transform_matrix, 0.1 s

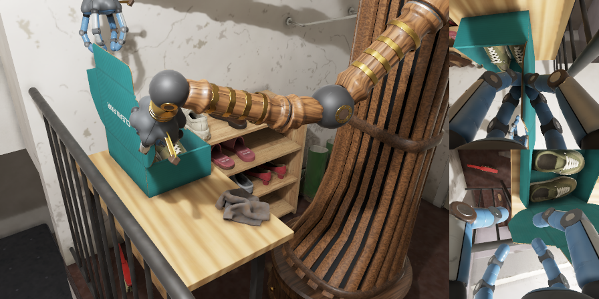R 738 -548 364, 6 29 -96, 62 74 26, 60, tips 0 -47 179, 32 0 179, 0 32 179, -51 0 179. L 788 -63 250, -8 -67 -74, 73 46 -50, 1, tips 0 11 177, 12 -1 178, 1 -10 178, -11 1 178. Base. Camera 1120 840 777, -45 -73 -51, -85 52 1
right matrix: -0.783 0.620 0.058 0.738 0.607 0.740 0.290 -0.548 0.136 0.262 -0.955 0.364; gripper: 0.060; thumb: 0.000 -0.047 0.179; index: 0.032 0.000 0.179; middle: 0.000 0.032 0.179; ring: -0.051 0.000 0.179
left matrix: -0.677 0.732 -0.083 0.788 0.583 0.463 -0.668 -0.063 -0.450 -0.500 -0.740 0.250; gripper: 0.001; thumb: 0.000 0.011 0.177; index: 0.012 -0.001 0.178; middle: 0.001 -0.010 0.178; ring: -0.011 0.001 0.178
base: 0.000 0.000 0.000

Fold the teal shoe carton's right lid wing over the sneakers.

right matrix: -0.783 0.618 0.073 0.772 0.611 0.740 0.282 -0.556 0.120 0.266 -0.957 0.366; gripper: 0.048; thumb: 0.000 -0.034 0.179; index: 0.033 0.000 0.179; ring: -0.038 0.000 0.179
left matrix: -0.676 0.732 -0.085 0.788 0.584 0.462 -0.668 -0.063 -0.450 -0.501 -0.739 0.250; gripper: 0.000; thumb: 0.000 -0.013 0.160; index: -0.024 0.002 0.151; middle: -0.001 0.028 0.148; ring: 0.024 -0.006 0.152
